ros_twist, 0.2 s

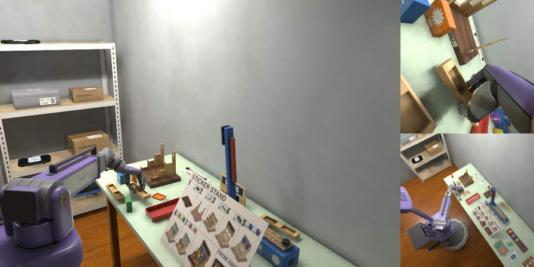R 524 341 48, 9 -46 -88, 99 17 1, 31, tips 15 24 122, 21 70 123, 4 69 123, -13 63 120, -28 65 108. Base. Camera -24 -949 797, 55 77 -31, 82 -58 1

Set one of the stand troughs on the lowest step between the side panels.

twist: {linear: {x: 0.108, y: 0.127, z: 0.132}, angular: {x: 0.04, y: -0.16, z: -0.11}}
gripper: {position: 0.016}
thumb: {thumb_x: 0.000, thumb_y: 0.000, thumb_z: 0.000}
index: {index_x: 0.000, index_y: 0.000, index_z: 0.000}
middle: {middle_x: 0.000, middle_y: 0.000, middle_z: 0.000}
ring: {ring_x: 0.000, ring_y: 0.000, ring_z: 0.000}
little: {little_x: 0.000, little_y: 0.000, little_z: 0.000}
cmd_vel: {linear: {x: 0.000, y: 0.000}, angular: {z: 0.00}}
